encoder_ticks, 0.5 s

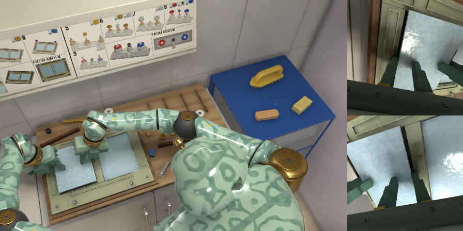R joints 94 -16 -88 42 -114 82 48, 569 170 898, 8 32 -94, -24 -91 -33, 29. L joints 109 40 -117 66 -79 86 -23, 594 276 897, -8 -33 -94, -23 -91 34, 29. Torso joints 265. Base. Camera -63 239 1938, 48 -34 -81, -57 -82 1
3119,1864,1041,2529,752,2979,2598,29,3290,2503,722,2795,1146,3022,1787,29,265,0,0,2048

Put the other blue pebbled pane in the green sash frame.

3116,1874,1043,2546,750,2972,2610,28,3286,2504,724,2791,1151,3025,1777,28,265,0,0,2048
